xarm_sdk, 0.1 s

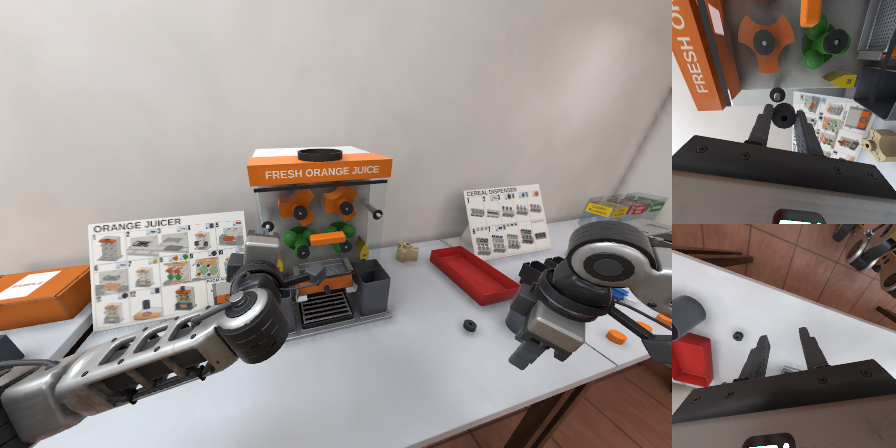R 352 -340 193, 15 0 -99, -65 75 -10, 42. L 524 100 321, 98 17 -5, -9 23 -97, 31. Base. Camera 132 -9 538, 90 -8 -42, -9 -100 0
right.set_servo_cartesian([352.5, -339.8, 192.7, -174.2, 6.2, -138.3])
right.set_gripper_position(322)
left.set_servo_cartesian([524.4, 100.3, 321.1, -92.7, 13.9, -80.8])
left.set_gripper_position(237)
base.move(0.0, 0.0, 0.0)

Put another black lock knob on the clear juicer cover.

right.set_servo_cartesian([352.4, -339.7, 192.7, -174.2, 6.2, -138.3])
left.set_servo_cartesian([530.4, 88.7, 329.6, -90.2, 13.2, -80.2])
left.set_gripper_position(160)
base.move(0.1, 0.0, 0.0)
